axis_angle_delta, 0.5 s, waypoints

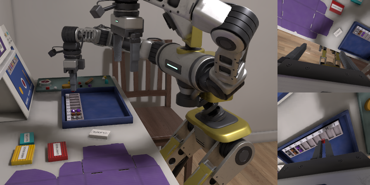R 433 -215 67, 0 -1 -100, -41 -91 1, 11. L 378 205 263, 0 0 -100, 0 -100 0, 110. Base. Camera 674 960 456, -39 -86 -33, -92 40 2

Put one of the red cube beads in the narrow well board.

right position: 2.2 9.0 -1.6; rotation: 0.02 -0.02 1.00 13.4; gripper: 0.0
left position: 0.0 0.0 0.0
base: 0.0 0.0 0.0
